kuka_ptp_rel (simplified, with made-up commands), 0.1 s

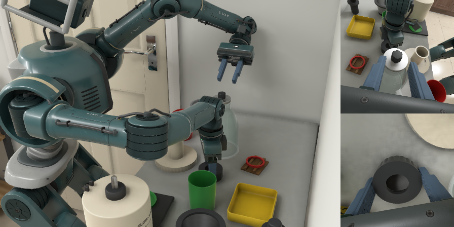R joints 92 18 -103 91 -88 77 -121, 460 -33 22, 0 0 -100, -22 97 0, 71. L joints 129 -8 148 75 69 108 -140, 494 166 240, -23 -80 -55, -96 27 1, 38. Torso joints 315. Base. Camera 535 -954 697, -18 87 -46, 98 18 -4

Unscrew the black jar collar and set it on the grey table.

R: PTP_REL {A1 -0.17, A2 -0.03, A3 -0.10, A4 -0.07, A5 -0.15, A6 -0.15, A7 0.00}
R: GRIP(61.0)
